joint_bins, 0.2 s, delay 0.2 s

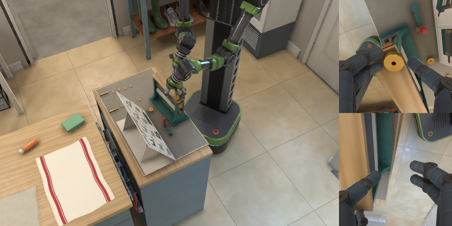R joints -33 9 120 -28 -97 -142, 482 -25 1118, 2 3 -100, -96 28 -1, 43, tips 0 -31 145, 12 30 146, -12 30 146. L joints -16 28 91 22 -89 147, 620 30 1109, -5 5 -100, 57 -82 -7, 36, tips 0 27 145, 12 -26 147, -12 -27 147. Torso joints 780. Base. Camera 1703 660 2571, -52 -33 -79, -51 86 -2

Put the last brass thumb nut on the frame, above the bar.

137 133 126 129 123 146 69 128 129 128 128 128 128 128 127 128 129 131 136 127 120 131 79 128 129 128 128 128 128 128 127 128 128 128 128 128
